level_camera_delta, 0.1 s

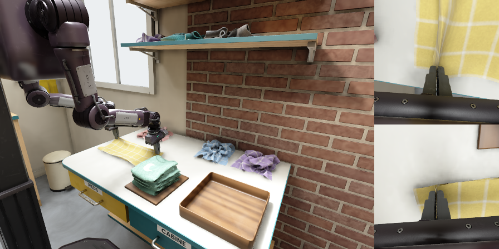R -160 490 971, 8 99 12, -55 15 -82, 2. L -460 489 1173, 8 99 12, -55 15 -82, 2. Base. Camera 530, 0 32 95, 100 -1 0

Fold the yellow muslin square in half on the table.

R501499502507500495498 L502500501507500495498 B500500500
